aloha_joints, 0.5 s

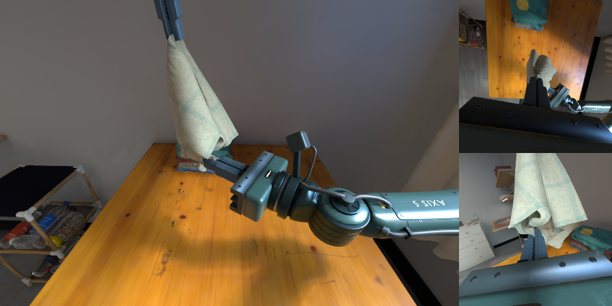R joints 85 48 -94 138 -17 -33 -83, 403 31 1032, 54 84 6, 84 -54 4, 2. L joints 139 15 -98 58 -57 107 38, 475 86 1233, 22 -7 -97, -16 -99 3, 2. Torso joints 280. Base. Head 0 32. Camera 119 0 1230, 85 0 -53, 0 -100 0
[2.431, 0.258, -1.719, 1.013, -0.996, 1.861, 0.665, 0.02, 1.489, 0.829, -1.633, 2.400, -0.297, -0.580, -1.443, 0.02, 0.280, 0.000, 0.000, 0.000, -0.002, 0.560]

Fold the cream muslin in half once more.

[2.348, 0.505, -1.612, 1.292, -0.985, 1.658, 0.484, 0.03, 1.917, 1.111, -1.824, 2.492, 0.083, -0.398, -1.678, 0.02, 0.280, 0.000, 0.000, 0.000, -0.002, 0.561]
